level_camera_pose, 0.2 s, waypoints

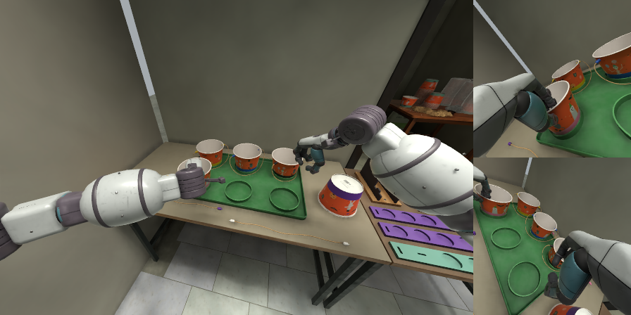R 268 389 489, 0 100 -1, -34 1 94, 8, tips 24 37 132, 26 77 134, 8 54 91. L -180 497 541, -13 92 37, 29 39 -87, 1, tips 21 -47 153, 34 -68 155, 9 -67 155. Base. Head 0 35. Camera 1414, 0 57 82, 100 0 0
R567597372500600499466501594008t500500500i500500500m500500500 L455624385487592537529539413001t500500500i500500500m500500500 B500500500 E500500

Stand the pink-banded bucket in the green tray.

R567597372500600499466501594010t500500501i500502501m500500502 L455624385487592537529539413006t500504500i500496500m500496500
